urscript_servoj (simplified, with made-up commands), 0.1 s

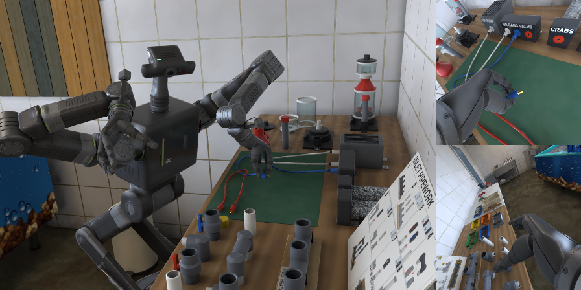R joints 37 117 20 139 -102 102 -19, 365 -414 306, 87 -10 -49, -16 -99 -7, 96, tips 15 -12 123, 21 106 124, 4 106 125, -13 107 122, -28 104 102. L joints 137 16 -110 115 -76 93 -9, 425 61 75, 17 -22 -96, -22 -96 18, 9, tips 15 -36 124, 24 -60 125, 7 -60 125, -10 -43 56, -22 -42 51. Torso joints 169. Base. Camera 1102 -1052 669, -57 75 -35, 81 58 -7
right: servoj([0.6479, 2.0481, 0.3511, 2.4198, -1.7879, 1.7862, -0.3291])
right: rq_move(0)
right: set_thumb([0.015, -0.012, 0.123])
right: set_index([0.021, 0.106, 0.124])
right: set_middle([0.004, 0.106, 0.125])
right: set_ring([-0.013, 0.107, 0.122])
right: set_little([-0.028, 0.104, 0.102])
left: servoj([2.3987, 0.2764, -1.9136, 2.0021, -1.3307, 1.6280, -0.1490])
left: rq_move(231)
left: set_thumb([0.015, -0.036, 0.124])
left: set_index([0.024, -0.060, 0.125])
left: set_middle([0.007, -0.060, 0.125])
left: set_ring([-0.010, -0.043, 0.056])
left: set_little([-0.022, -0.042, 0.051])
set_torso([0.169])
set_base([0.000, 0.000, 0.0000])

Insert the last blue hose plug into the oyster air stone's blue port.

left: servoj([2.3870, 0.3200, -1.9079, 1.9540, -1.2796, 1.6193, -0.0688])
left: rq_move(255)
left: set_thumb([0.018, -0.060, 0.114])
left: set_index([0.022, -0.047, 0.120])
left: set_middle([0.005, -0.048, 0.119])
left: set_ring([-0.010, -0.042, 0.057])
left: set_little([-0.021, -0.042, 0.052])
